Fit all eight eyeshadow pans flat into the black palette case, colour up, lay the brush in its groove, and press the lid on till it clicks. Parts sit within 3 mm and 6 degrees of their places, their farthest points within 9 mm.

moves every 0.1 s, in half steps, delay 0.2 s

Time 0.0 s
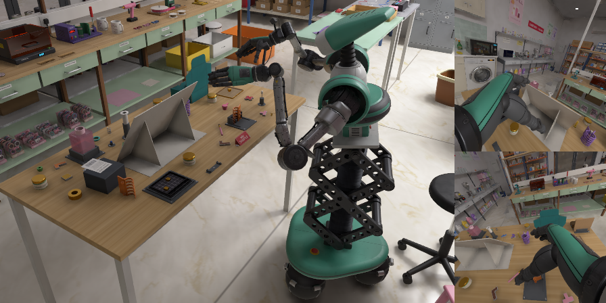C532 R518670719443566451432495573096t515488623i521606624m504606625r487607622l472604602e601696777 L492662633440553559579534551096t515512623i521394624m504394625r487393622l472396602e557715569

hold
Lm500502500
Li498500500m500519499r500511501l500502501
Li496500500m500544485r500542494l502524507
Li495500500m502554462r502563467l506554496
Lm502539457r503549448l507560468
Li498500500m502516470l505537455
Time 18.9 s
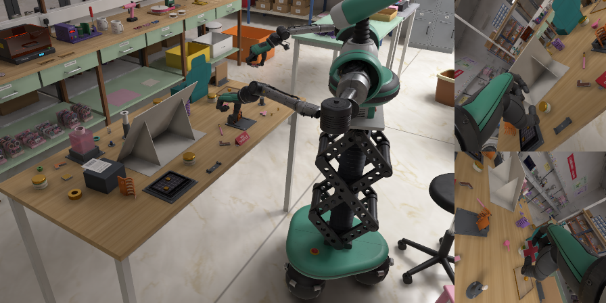C532 R528694758470594512410476464015t517525607i517567608m506545563r490543555l478542551e645655786 L494697621466594505569528434018t517476606i517430608m506456574r490460566l479461560e583656539

R501420498
R500426500
R500450500
R500474500
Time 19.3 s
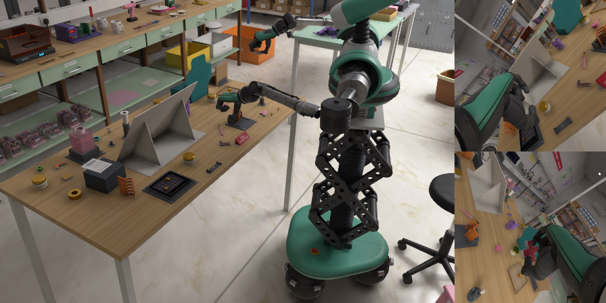C532 R531677756468594512407471476015t517525607i517567608m506545563r490543555l478542551e647652786 L493697621466594505569528434018t517476606i517430608m506456574r490460566l479461560e583656539

hold
hold
hold
hold
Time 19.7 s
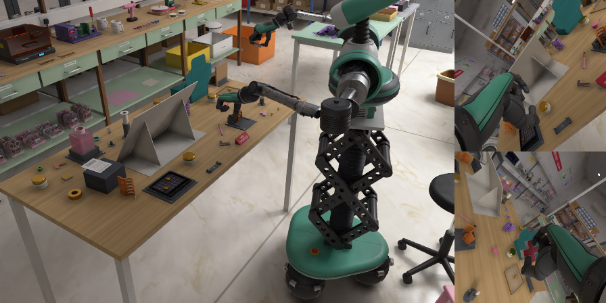C532 R531669756468594512407472475015t517525607i517567608m506545563r490543555l478542551e645652786 L493697621466594505569528434018t517476606i517430608m506456574r490460566l479461560e583656539

B500500501
B502501507
B506502519
B510504534
B513506547
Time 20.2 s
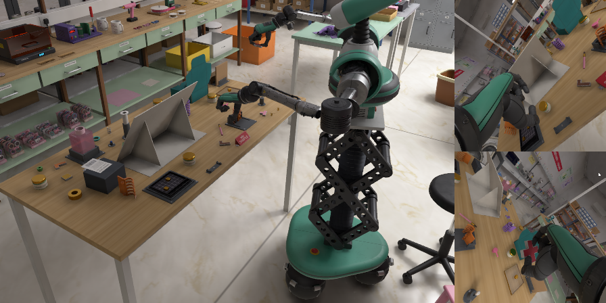C532 R530670755468594512408472475015t517525607i517567608m506545563r490543555l478542551e644652786 L494697620466594504570528434018t517476606i517430608m506456574r490460566l479461560e583656539

B516508558
B518509567
R499498497 B520510573
B521510576
